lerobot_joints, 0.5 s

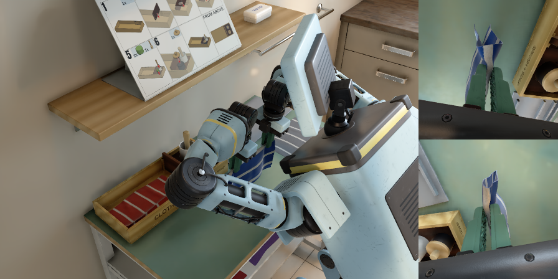R joints 142 10 -76 111 102 -101 13, 390 16 157, 14 1 -99, -99 0 -14, 8. L joints -9 133 75 130 116 -84 -11, 393 181 157, 14 0 -99, 99 1 14, 8. Torso joints 248. Base. Camera -272 959 1052, 56 -56 -61, -73 -68 -4
{"right_j1.pos": 142.1, "right_j2.pos": 10.4, "right_j3.pos": -75.7, "right_j4.pos": 111.3, "right_j5.pos": 102.5, "right_j6.pos": -101.4, "right_j7.pos": 13.3, "right_grip.pos": 7, "left_j1.pos": -9.2, "left_j2.pos": 132.9, "left_j3.pos": 74.5, "left_j4.pos": 130.4, "left_j5.pos": 116.0, "left_j6.pos": -83.8, "left_j7.pos": -10.9, "left_grip.pos": 7, "t1.pos": 247.6, "forward.pos": 0.0, "left.pos": 0.0, "turn_left.pos": 0.0}

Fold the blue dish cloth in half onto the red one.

{"right_j1.pos": 142.3, "right_j2.pos": 10.2, "right_j3.pos": -75.8, "right_j4.pos": 111.5, "right_j5.pos": 102.3, "right_j6.pos": -101.5, "right_j7.pos": 13.7, "right_grip.pos": 7, "left_j1.pos": -9.1, "left_j2.pos": 132.9, "left_j3.pos": 74.5, "left_j4.pos": 130.6, "left_j5.pos": 115.9, "left_j6.pos": -83.8, "left_j7.pos": -10.8, "left_grip.pos": 8, "t1.pos": 247.6, "forward.pos": 0.0, "left.pos": 0.2, "turn_left.pos": 0.0}
